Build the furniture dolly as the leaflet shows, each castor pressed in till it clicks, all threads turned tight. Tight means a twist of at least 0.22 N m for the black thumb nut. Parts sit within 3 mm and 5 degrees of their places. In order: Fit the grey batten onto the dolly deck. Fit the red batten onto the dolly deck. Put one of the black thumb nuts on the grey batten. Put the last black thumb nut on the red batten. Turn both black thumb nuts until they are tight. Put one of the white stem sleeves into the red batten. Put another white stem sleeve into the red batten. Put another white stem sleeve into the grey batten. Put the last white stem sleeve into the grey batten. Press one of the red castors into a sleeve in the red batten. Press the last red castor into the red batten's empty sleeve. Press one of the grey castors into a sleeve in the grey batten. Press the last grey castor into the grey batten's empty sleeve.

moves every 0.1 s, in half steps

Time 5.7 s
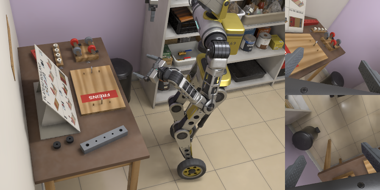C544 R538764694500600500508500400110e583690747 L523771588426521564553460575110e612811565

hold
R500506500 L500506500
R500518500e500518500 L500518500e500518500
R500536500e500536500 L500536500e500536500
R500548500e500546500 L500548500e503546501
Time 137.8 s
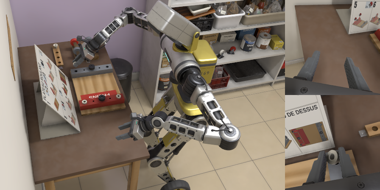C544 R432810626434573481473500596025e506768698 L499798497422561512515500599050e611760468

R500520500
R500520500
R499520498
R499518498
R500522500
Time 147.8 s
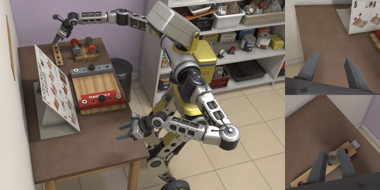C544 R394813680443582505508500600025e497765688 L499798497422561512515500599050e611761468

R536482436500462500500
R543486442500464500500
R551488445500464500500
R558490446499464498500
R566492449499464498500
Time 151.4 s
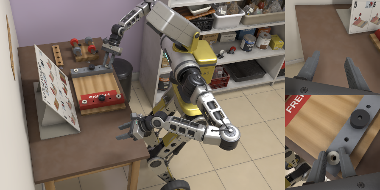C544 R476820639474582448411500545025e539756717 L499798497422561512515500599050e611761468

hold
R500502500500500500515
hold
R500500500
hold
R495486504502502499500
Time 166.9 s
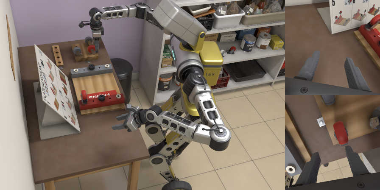C544 R458809673500600499478501597050e523762703 L495798511425561523530500596050e601761466

R472506544501476502500
R484504523503486501500
hold
hold
R500500500
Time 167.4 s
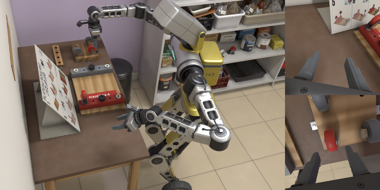C544 R455810677500600501469499595050e522762702 L495798511425561523530500596050e601761466

R500502500
R500516500
R500532500
R500540500
R500542500
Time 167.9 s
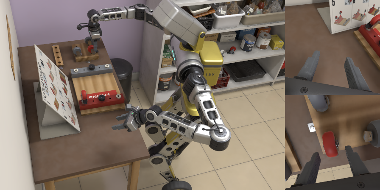C544 R455817677500600501469499595050e522764702 L495798511425561523530500596050e601761466

R500538500
R500530500
R500522500
R499516498
R499508498
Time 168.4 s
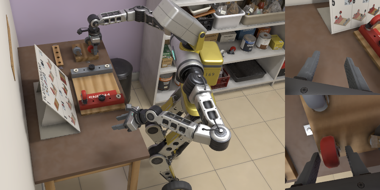C544 R455824677500600501469499595050e523767702 L495798511425561523530500596050e601761466

hold
hold
R501500502500500500460
R501500502500500500460
R500500500500500500464
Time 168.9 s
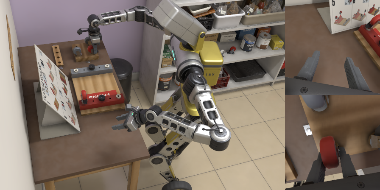C544 R455824677500600501469499595026e523767702 L495798511425561523530500596050e601761466

hold
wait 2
R500474500
R502448495498502501500
R512442470498514501500
R525456441499524498500e497482499
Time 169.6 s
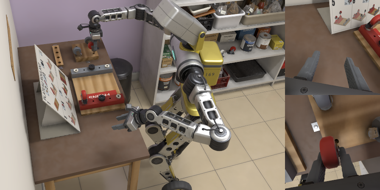C544 R457814672499600500476500597026e523764703 L495798511425561523530500596050e601761466

R532472427499532498500
R533486420500536500500
R533492420500538500500
R533494420499538498500
R535496419499538498500
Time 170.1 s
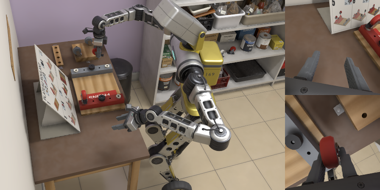C544 R466811651500600500509500600026e520763700 L495799511425561523530500596050e601760466

R535496419500536500500
R535494419500536500500
R535494419500538500500
R533496420500538500500
R534496422500538500500
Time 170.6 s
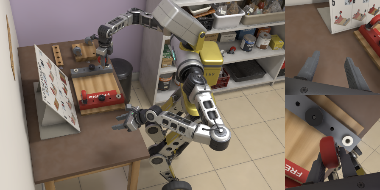C544 R474810632500600501539500592026e513765691 L495799511425561523530500596050e601760466

R536496421499538498500e473498457
R535496419497538499500
R533494420498536501500
R535494419500536500500
R535494419500538500500
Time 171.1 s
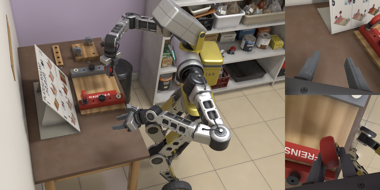C544 R484808608500600500570500571026e506765678 L495798511425561523530500596050e601761466

R535496419500538500500
R534496422500538500500
R534496422500538500500
R533494420500536500500
R532494423500534500500
